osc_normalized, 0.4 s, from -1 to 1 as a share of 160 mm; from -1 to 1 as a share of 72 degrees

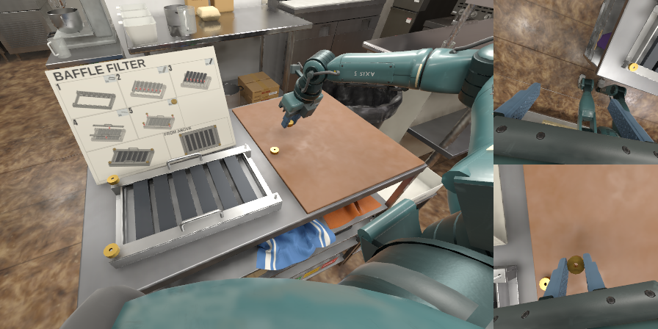R 535 -448 79, 34 0 -94, 1 -100 0, 25. L 337 277 239, 0 1 -100, 0 -100 -1, 110. Base. Head -30 46. Camera 99 -41 488, 60 -35 -72, -50 -87 0

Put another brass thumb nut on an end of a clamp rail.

[-0.080, 0.478, 0.034, 0.004, -0.005, 0.068, 0.99, 0.000, 0.000, 0.000, 0.000, 0.000, 0.000, -1.00, 0.000, 0.000, 0.000, 0.000, 0.000]
